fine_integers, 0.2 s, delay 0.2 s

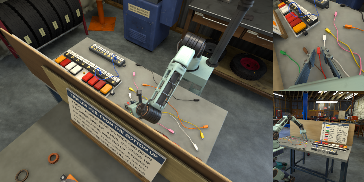R 550 -148 34, -31 -62 -72, -89 45 -1, 28. Base. Camera 941 139 836, -50 -31 -81, -56 83 3
54960,-14840,3392,12774,-20806,5222,2768,0,0,0

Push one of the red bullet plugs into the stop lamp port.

54872,-15157,2811,12392,-21604,4667,2772,2,0,0
